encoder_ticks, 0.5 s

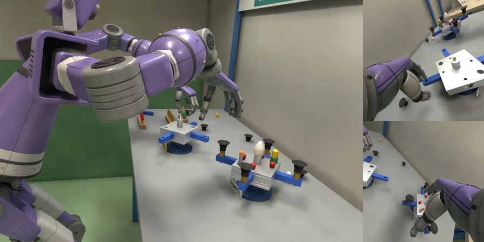R joints 107 94 -63 124 -99 71 -148, 433 -369 251, 0 0 -100, 100 0 0, 96, tips 15 -12 123, 21 106 124, 4 106 125, -13 107 122. L joints 135 26 -125 84 124 -28 -15, 589 23 137, -3 -6 -100, -58 82 -3, 35, tips 15 -21 124, 23 -72 125, 6 -72 125, -10 -40 66. Torso joints 421. Base. Camera -81 -939 468, 53 79 -31, 84 -54 6
3263,3115,1326,3457,917,2860,369,96,15,-12,123,21,106,124,4,106,125,-13,107,122,3580,2348,625,3005,3460,1724,1874,35,15,-21,124,23,-72,125,6,-72,125,-10,-40,66,421,0,0,2048

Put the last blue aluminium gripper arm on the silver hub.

3262,3114,1325,3458,915,2860,370,96,15,-12,123,21,106,124,4,106,125,-13,107,122,3638,2553,577,3167,2977,1698,2481,35,15,-21,124,23,-72,125,6,-72,125,-10,-40,66,421,0,0,2048
